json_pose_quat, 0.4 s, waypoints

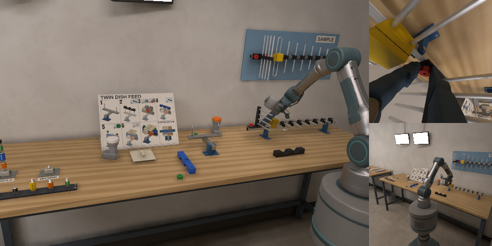R 642 -230 100, 55 17 -82, -31 95 -1, 25. Base. Camera -177 1232 631, 68 -66 -33, -68 -73 5
{"arm": {"position": [0.642, -0.230, 0.100], "rotation": [0.297, -0.151, 0.942, 0.044], "gripper": 0.025}, "base": [0.000, 0.000, 0.000]}

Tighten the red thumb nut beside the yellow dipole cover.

{"arm": {"position": [0.641, -0.228, 0.100], "rotation": [0.291, -0.249, 0.920, 0.077], "gripper": 0.040}, "base": [0.000, 0.000, -0.001]}
